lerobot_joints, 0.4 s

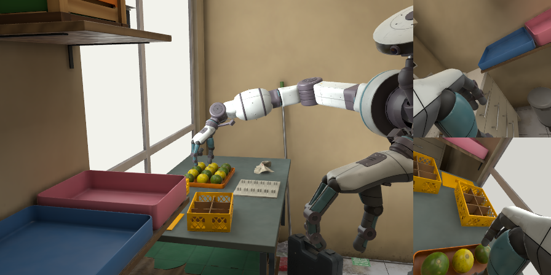R joints -50 103 64 71 132 -51 -59, 726 -672 111, 3 3 -100, 82 57 5, 39, tips 21 15 153, 22 94 155, 9 54 92. L joints 131 106 -93 136 62 -61 45, 536 489 273, 21 3 -98, -97 -13 -21, 59, tips 21 -18 154, 34 -97 155, 9 -98 155. Torso joints 416. Base. Camera 788 1090 574, -5 -98 -19, -100 5 -2
{"right_j1.pos": -49.8, "right_j2.pos": 102.9, "right_j3.pos": 63.6, "right_j4.pos": 71.0, "right_j5.pos": 132.0, "right_j6.pos": -50.6, "right_j7.pos": -58.5, "right_grip.pos": 33, "right_thumb_x.pos": 21.4, "right_thumb_y.pos": 14.7, "right_thumb_z.pos": 153.4, "right_index_x.pos": 21.8, "right_index_y.pos": 94.0, "right_index_z.pos": 154.7, "right_middle_x.pos": 8.5, "right_middle_y.pos": 54.2, "right_middle_z.pos": 92.1, "left_j1.pos": 131.3, "left_j2.pos": 105.8, "left_j3.pos": -92.5, "left_j4.pos": 136.4, "left_j5.pos": 61.9, "left_j6.pos": -61.4, "left_j7.pos": 44.6, "left_grip.pos": 50, "left_thumb_x.pos": 20.8, "left_thumb_y.pos": -17.9, "left_thumb_z.pos": 153.5, "left_index_x.pos": 33.9, "left_index_y.pos": -97.4, "left_index_z.pos": 154.5, "left_middle_x.pos": 9.1, "left_middle_y.pos": -98.1, "left_middle_z.pos": 154.6, "t1.pos": 416.0, "forward.pos": 0.0, "left.pos": 0.0, "turn_left.pos": 0.0}

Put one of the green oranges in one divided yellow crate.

{"right_j1.pos": -51.0, "right_j2.pos": 100.8, "right_j3.pos": 61.8, "right_j4.pos": 70.2, "right_j5.pos": 132.4, "right_j6.pos": -47.3, "right_j7.pos": -57.8, "right_grip.pos": 30, "right_thumb_x.pos": 21.5, "right_thumb_y.pos": 19.5, "right_thumb_z.pos": 153.4, "right_index_x.pos": 21.8, "right_index_y.pos": 96.2, "right_index_z.pos": 154.7, "right_middle_x.pos": 8.5, "right_middle_y.pos": 55.0, "right_middle_z.pos": 92.7, "left_j1.pos": 131.3, "left_j2.pos": 105.7, "left_j3.pos": -92.6, "left_j4.pos": 136.3, "left_j5.pos": 61.8, "left_j6.pos": -61.4, "left_j7.pos": 44.6, "left_grip.pos": 50, "left_thumb_x.pos": 20.8, "left_thumb_y.pos": -18.0, "left_thumb_z.pos": 153.6, "left_index_x.pos": 33.9, "left_index_y.pos": -98.4, "left_index_z.pos": 154.5, "left_middle_x.pos": 9.0, "left_middle_y.pos": -98.1, "left_middle_z.pos": 154.5, "t1.pos": 416.0, "forward.pos": -0.1, "left.pos": 0.0, "turn_left.pos": 0.0}
